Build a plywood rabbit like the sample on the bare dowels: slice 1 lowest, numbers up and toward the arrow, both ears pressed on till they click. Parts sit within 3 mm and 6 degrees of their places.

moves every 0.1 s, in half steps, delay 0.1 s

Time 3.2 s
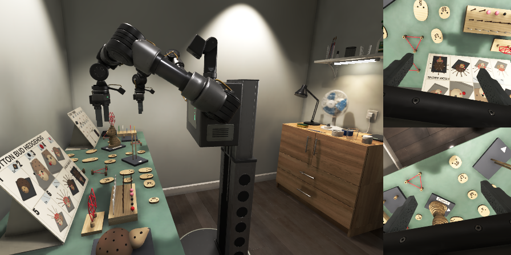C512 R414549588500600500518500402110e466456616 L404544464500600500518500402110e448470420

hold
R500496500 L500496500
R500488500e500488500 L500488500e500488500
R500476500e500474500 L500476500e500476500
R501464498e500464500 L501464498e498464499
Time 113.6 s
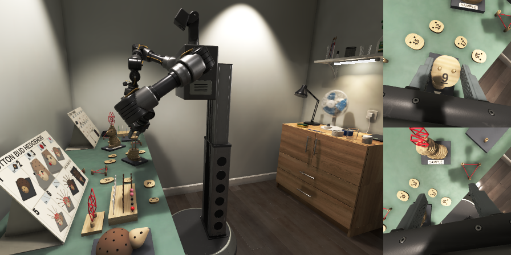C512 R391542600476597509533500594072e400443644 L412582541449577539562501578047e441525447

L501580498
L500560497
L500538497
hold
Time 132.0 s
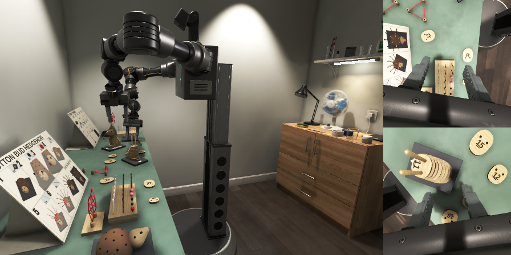C512 R404590554498596474400499504050e390486621 L421542465497597524599500511058e464466404

R402562511526432506518e505536429
R396566509524434509500e511546418
R407564508519446511500e516546419
R431552505514462509500
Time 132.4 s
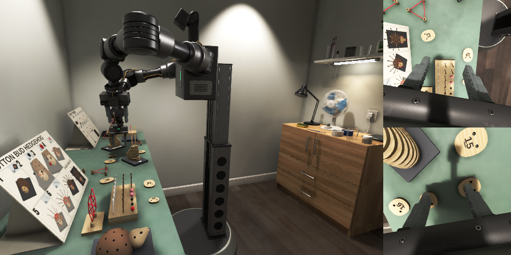C512 R383603557504600493410500456065e391493607 L421542464497597524599500512058e464466404

R457534501508478506500
R482516500503490505500
hold
hold
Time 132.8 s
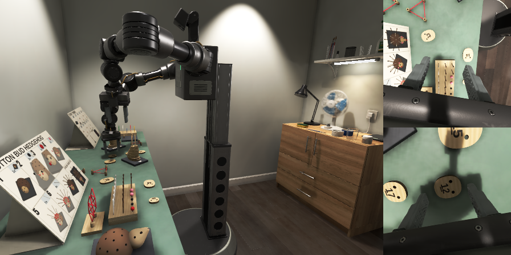C512 R373611557501600500420500440068e394499596 L421542464497597524599500511058e464466404

hold
hold
R500524500500498500500
R500544500
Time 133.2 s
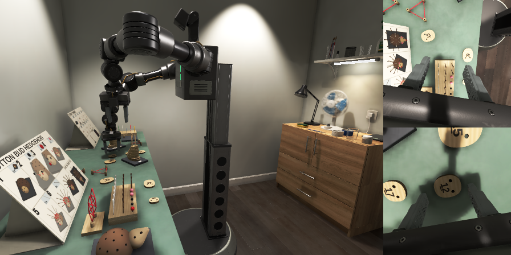C512 R372611557500600500420500440068e394498597 L421542464497597524599500511058e464466404

R500542500
R498526499500500500472
R500512500
hold
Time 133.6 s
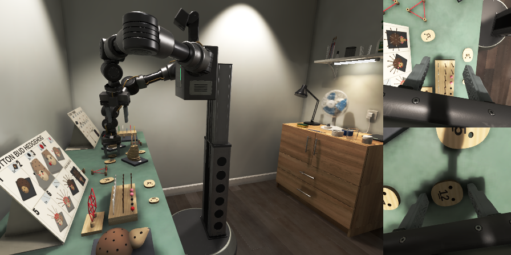C512 R372619557500600500421500439068e397505594 L421542464497597524599500511058e464466404

hold
hold
hold
R502496501500502500490
R511474499500510500500
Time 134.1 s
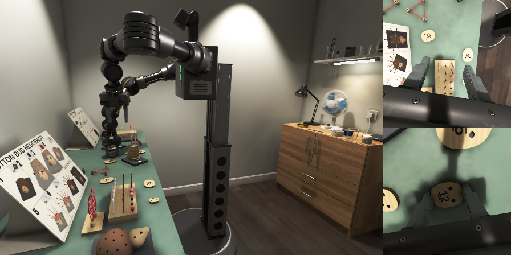C512 R372619557500600500421500439051e397505593 L421542464497597524599500511058e464466404

R525446498500522500500
R545422496500542500500
R565410494500562497500
R572410492500574497500
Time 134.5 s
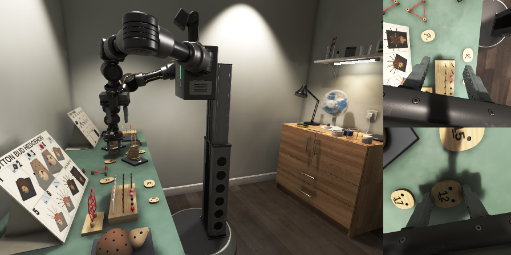C512 R378609557500600500412500453051e393498600 L421542464497597524599500511058e464466404

R572416492501578498500
R572422492501578498500
R574426489501576498500
R578424488501576498500e496472492
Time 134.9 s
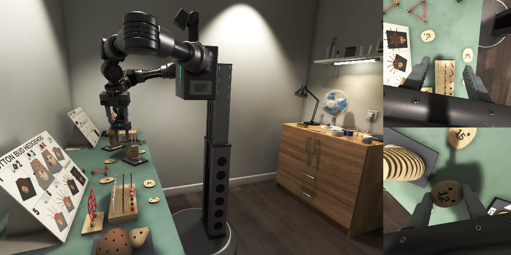C512 R392591555500600499400500506051e391491608 L421542464497597524599500511058e464466404

R581424484501574498500e495448475
R575438482501560498500e498440456
R561458481501542498500e501448452
R537478484501524498500e503468466
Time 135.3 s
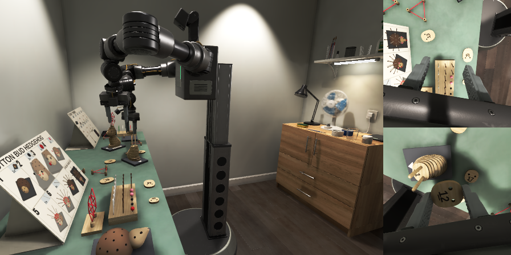C512 R408576552499600499416500554051e390482604 L421542464497597524599500511058e464466404

Re502488486
R502500501
hold
R501500496
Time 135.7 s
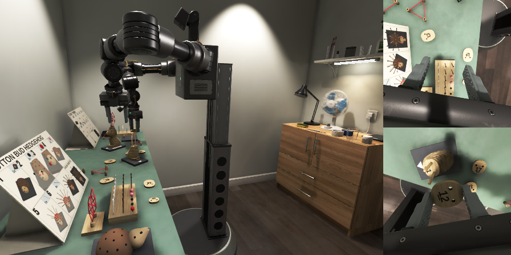C512 R413573550500600500422500562051e390478599 L421542464497597524599500511058e464466404

R507502467
R513502438499500502500
R512506442
R508510462
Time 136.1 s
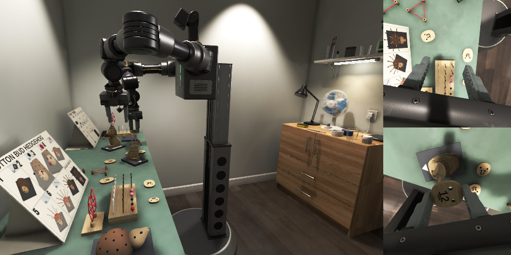C512 R414574544500600499422500562051e392478593 L421542465497597524599500511058e464465404

R503510484499500502500
R500510497
R499514502
R500522500
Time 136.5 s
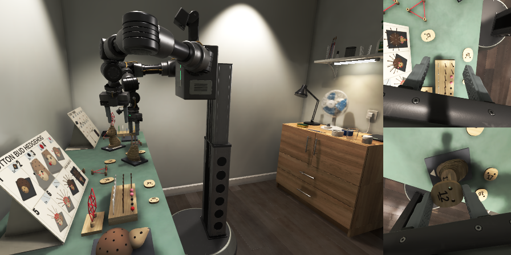C512 R415576538499600499422500562051e393480588 L421542464497597524599500511058e464465404

R501536498
R500554500
R500558500
R499556502
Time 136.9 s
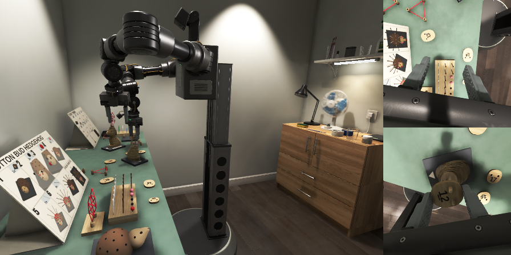C512 R415583538499600499422500562051e394486588 L421542464497597524599500511058e464465404

R500544503
R502530501
R500516500
hold
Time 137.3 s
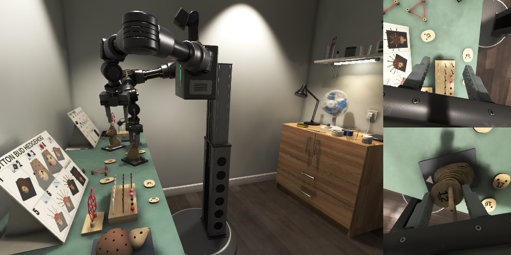C512 R415593538499600499422500562051e395493588 L421542464497597524599500511058e464465404

hold
hold
R502500501500500500515
hold
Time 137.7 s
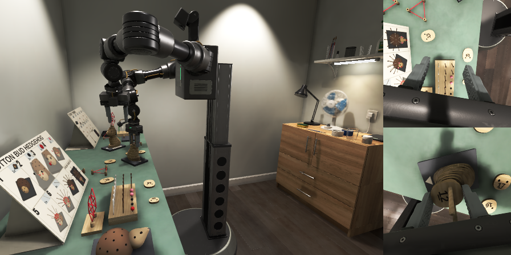C512 R415594538499600499422500562051e395494587 L421542464497597524599500511058e464465404

R500500500
hold
hold
hold
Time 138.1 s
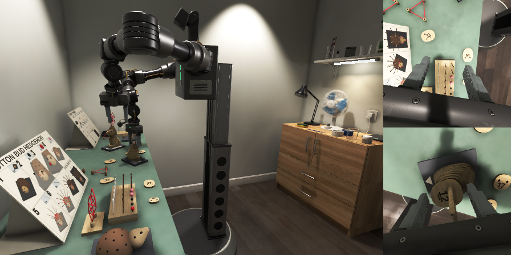C512 R415594538499600499422500562066e395494587 L421542464497597524599500511058e464465404

R502488507 L496512502500498500500
R507470519e490472512 L488532505498496499500
R503448539 L478560510496492499500
R495432561 L470586514493484499500e458542525
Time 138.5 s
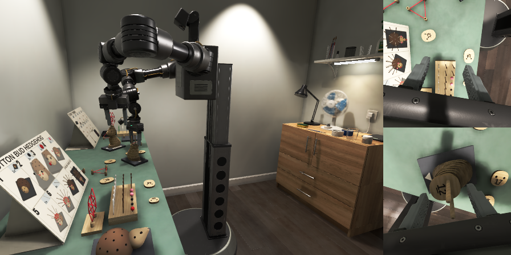C512 R416589541499600499422500562066e394492589 L419547465497597523599499514058e462467405

R485422577500502500500 L465602517490476499523e446548533
R479424581500510500500 L463608519488472498500
R472426583501518498500 L462608517487472497500
R469430586501524498500 L464610514487470497500
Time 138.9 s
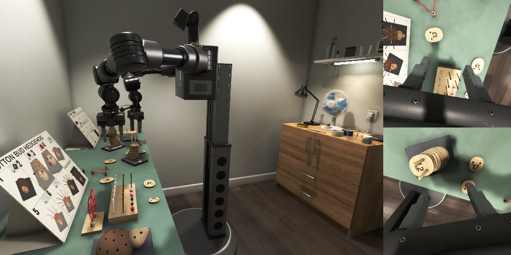C512 R413574557498600499425500566066e390479603 L412568468496599516595499530065e452477411

R464430587501530498500 L464608514487468497500
R462434586501532498500 L466608516487468497500
R461434587501534498500e519440605 L465610517488470495500
R459438589500534500500 L466610516488472495500
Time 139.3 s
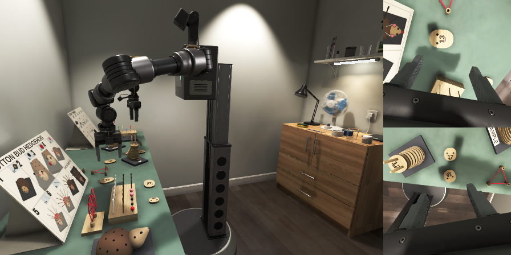C512 R405559575499600499440500580066e390467625 L404591471497600506586499551081e441492424

R457438589500532500500e537436596 L471598512491478495500
R456440586501530498500e542434590 L478576510494484498500
R459446573501524498500e539450575 L488546505497490500500
R470458558502518501500 L496520502499496502500
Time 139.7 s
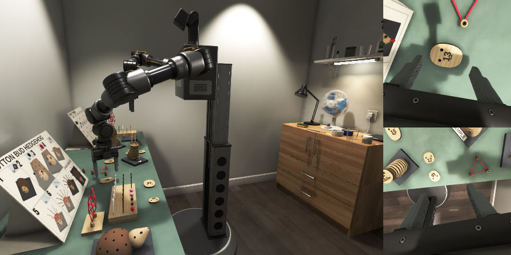C512 R396546593499600499460501592066e398453647 L399610474501600500578499563081e435505438

R480474536502510501500 L500504500
R490490515
R497498503
hold
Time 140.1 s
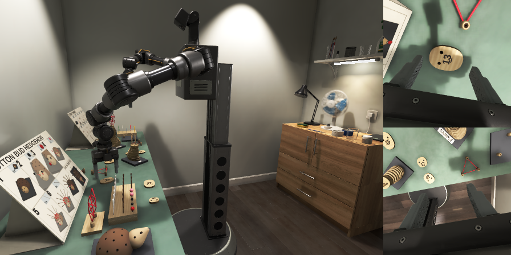C512 R393542600499600499466500594066e403450655 L399611474500600500578500563081e435507439

hold
hold
hold
L500498503
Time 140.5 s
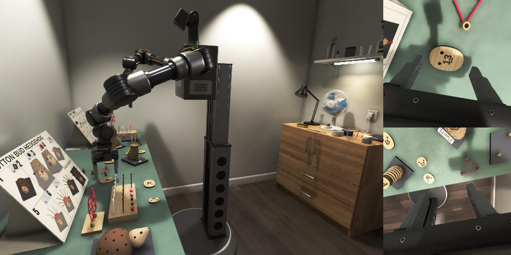C512 R393542600498600500466500594066e402450655 L399611474500600500578500563081e435507439

hold
hold
hold
L500522497
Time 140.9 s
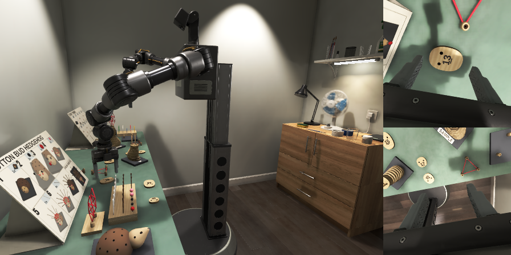C512 R393542600498600500466500594066e402450655 L398611474500600500578500563081e435507439

L498544496
L500544497
L500528497500500500472
L500512500
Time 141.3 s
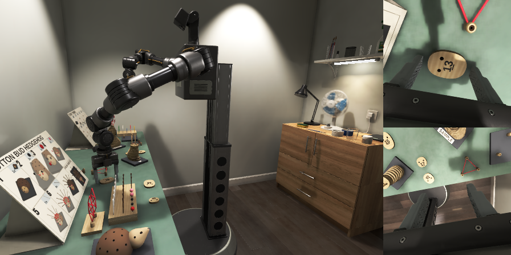C512 R393542600498600500466500594066e402450655 L398618474500600500578500563081e435511442

hold
hold
hold
hold
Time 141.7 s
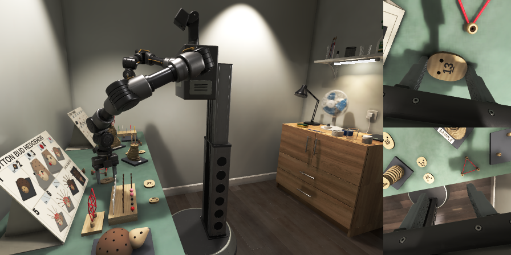C512 R393542600498600500466500594066e402450655 L398619474500600500578500563064e435512443

L500498500500500500490
L505478509500504500500
L509456523500512500500
L518432547500532500500
L526420569500550500500
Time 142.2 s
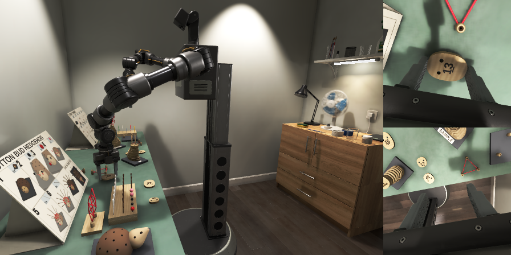C512 R393542599499600500466500594066e402450655 L400613477500600500582500558064e435509441

L531418581500562500500
L534420586500568500500
L533428585500570497500
L532430587500572497500e461446553
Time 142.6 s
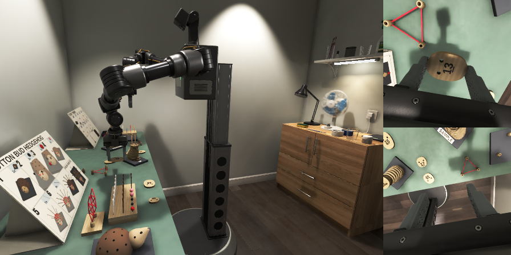C512 R393542600499600500466500594066e402450655 L406596494499600500599501516064e429499444

L532434587500570500500
L533432591500572500500
R500498500 L535434595500568497500
L534438594500562497500e468432591
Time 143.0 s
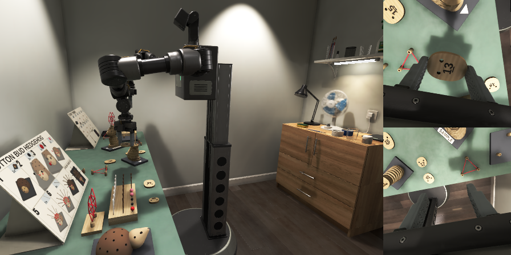C512 R393542599499600500466500594066e403450655 L413582512499600500594501465064e422488456

L526454582500546500500e476442584
L517470561500530500500e487466562
L509488533501514498500e495488527
hold
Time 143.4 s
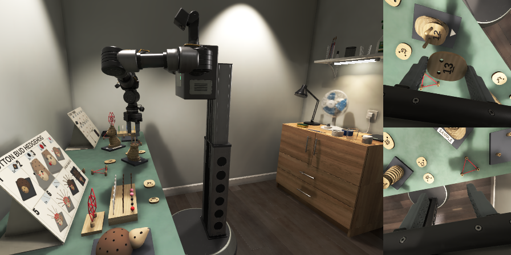C512 R393541600498600500466500594066e402449655 L418573528500600500579500439064e417478472

hold
hold
L495502527
L489506553500502500500
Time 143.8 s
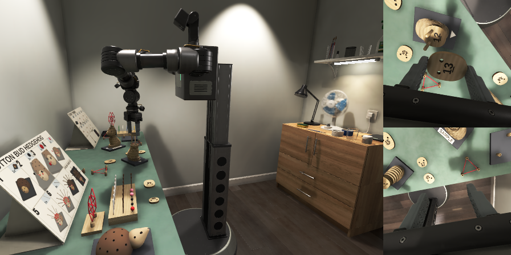C512 R393541599498600500466500594066e403450655 L418573528500600500579500438064e417477473

L489508553
L493510533
L497510513500500500500
L499510502
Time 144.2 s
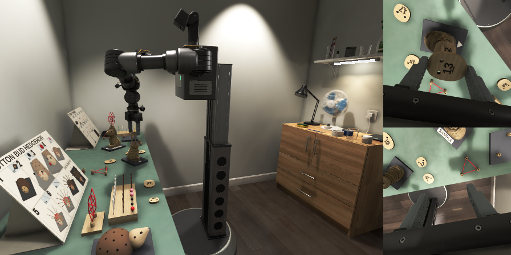C512 R393542600499600500466500594066e403450655 L416575538501600500578500437064e416479482

L501514498
L500524500
L500554503
L500578500
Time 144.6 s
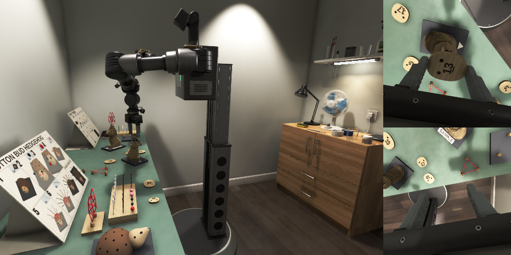C512 R393541599498600500466500594066e403450655 L416579538501600500578500437064e416481484

L501568498
L501540498
L500518500
hold
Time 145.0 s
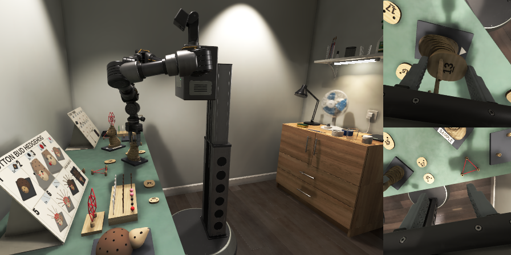C512 R392542599499600500466500594066e403450655 L416591538501600500578499437064e417491485

hold
hold
L501500498500500500515
hold
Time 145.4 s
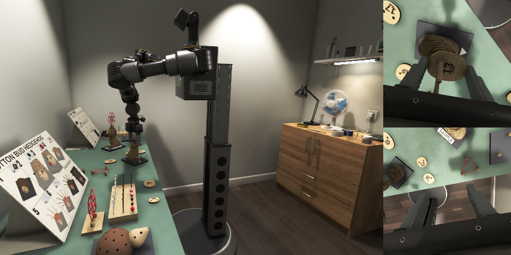C512 R393541600498600500466500594066e403450655 L416592538501600500578500437064e417491485

hold
L500500500
L498496499
L493476489500494500500
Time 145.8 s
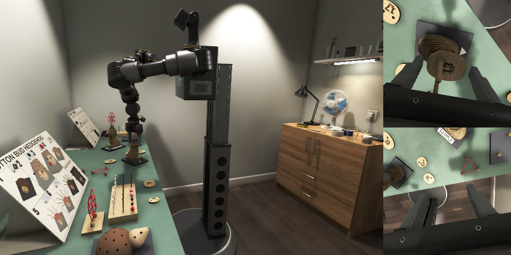C512 R393541600498600500466500594066e403450655 L416592537500600500578500437079e417491485

L491456474500484500500
L496442449500462500500
L505442426500440500508
L518460416500430500500
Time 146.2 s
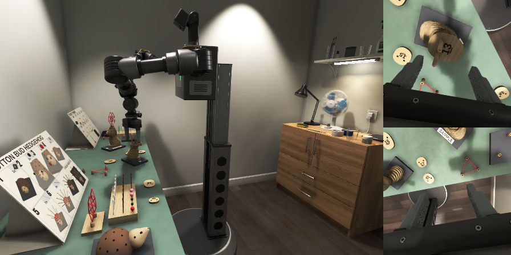C512 R393542600499600500466500594066e403450655 L415582530500600500589500454079e417486478

L531484414498426499500
L535504417498426499500
L536514426500426500500
L538522433500426500500
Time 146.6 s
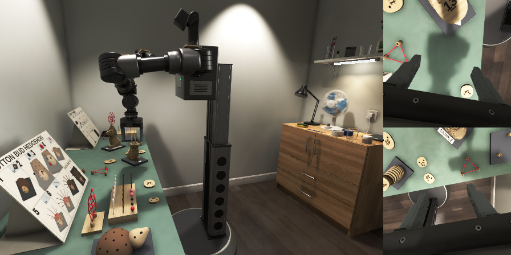C512 R393541599499600500466500594066e403450655 L421579512500600500600500506087e420485460

L538526436500428500500
L539528438498428499500e530524442
L539530441498428499500e532524446
L539534444500428500500e536526444
